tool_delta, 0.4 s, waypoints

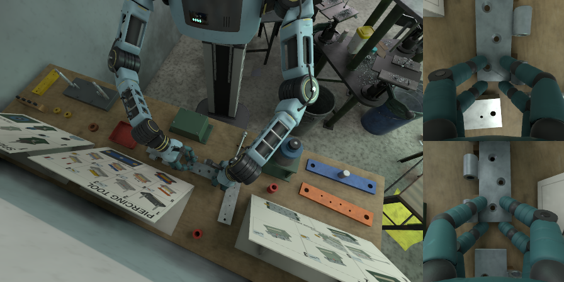R -119 726 234, 52 83 -22, -39 0 -92, 14, tips 19 -15 131, 19 15 131, -19 14 130, -19 -15 130. L 4 729 179, -32 94 14, 39 0 92, 14, tips 19 15 131, 19 -15 131, -19 -16 131, -19 15 131. Base. Camera 1558, -3 91 41, 100 4 0

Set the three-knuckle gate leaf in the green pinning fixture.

R534488440500503500501t500500500i500500500m500503502r500500501 L542512443500502500500t500500500i500500500m500501501r500501500 B500500500
